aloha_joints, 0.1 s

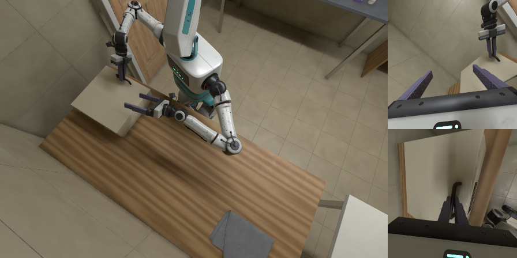R joints 125 85 -109 135 88 -73 120, 415 -290 141, 47 18 -87, -81 -31 -50, 12. L joints 71 65 -62 139 -139 20 12, 441 26 321, 55 -84 0, -66 -43 -61, 128. Torso joints 269. Base. Camera 462 571 1119, -19 -27 -94, -79 62 -1
[1.237, 1.134, -1.086, 2.426, -2.426, 0.346, 0.209, 1.00, 2.186, 1.492, -1.909, 2.350, 1.544, -1.275, 2.096, 0.09, 0.269, 0.000, 0.000, 0.000]

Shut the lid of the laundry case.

[1.236, 1.134, -1.085, 2.427, -2.427, 0.346, 0.210, 1.00, 2.183, 1.498, -1.910, 2.355, 1.539, -1.275, 2.092, 0.07, 0.269, 0.000, 0.000, 0.000]
